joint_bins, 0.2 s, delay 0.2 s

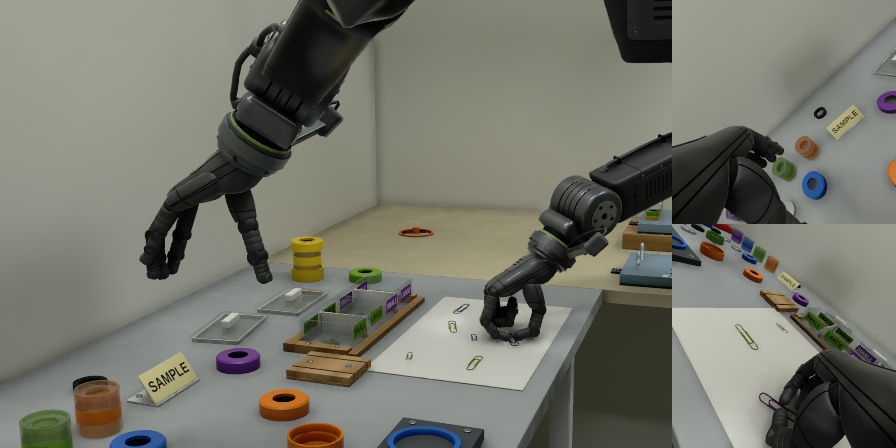R joints -25 39 -37 116 0 -33 35, 254 -113 -3, -3 19 -98, 92 39 4, 0, tips 15 29 90, 16 47 92, 6 36 61, -8 34 54, -18 33 48. L joints 60 78 -90 125 30 -51 70, 439 301 182, 0 0 -100, -100 0 0, 81, tips 13 10 103, 18 -89 104, 3 -90 105, -11 -90 102, -24 -88 86. Torso joints 857. Camera 16 1004 385, 39 -90 -20, -92 -39 -3

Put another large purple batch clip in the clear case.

134 137 128 141 139 118 126 0 128 127 128 128 129 129 128 128 127 128 128 127 128 128 128 128 128 128 128 128 128 128 255 128 128 128 128 128 128 128 128 128 128 128 128 128 128 128 128
